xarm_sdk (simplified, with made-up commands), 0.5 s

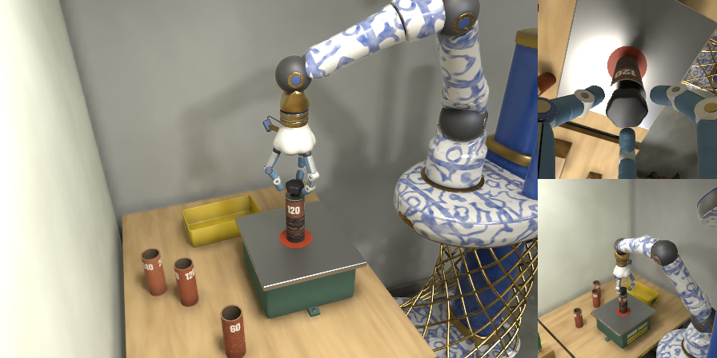R 521 1 1027, 0 0 -100, -98 20 0, 52, tips 0 -34 147, 29 17 146, -29 17 146. Base. Camera 878 802 1551, -30 -81 -50, -93 37 -4
arm.set_servo_cartesian([520.8, 0.7, 1027.2, -180.0, -0.1, -101.8])
arm.set_gripper_position(309)
arm.move_thumb(0.0, -33.8, 146.5)
arm.move_index(29.3, 17.0, 146.3)
arm.move_middle(-29.3, 16.9, 146.5)
base.move(0.0, 0.0, 0.0)

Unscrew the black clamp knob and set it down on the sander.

arm.set_servo_cartesian([521.1, 0.7, 1026.9, -180.0, -0.2, -101.4])
arm.set_gripper_position(251)
arm.move_thumb(0.0, -28.8, 146.5)
arm.move_index(25.3, 15.0, 146.3)
arm.move_middle(-25.3, 14.9, 146.5)
base.move(0.1, 0.0, 0.0)
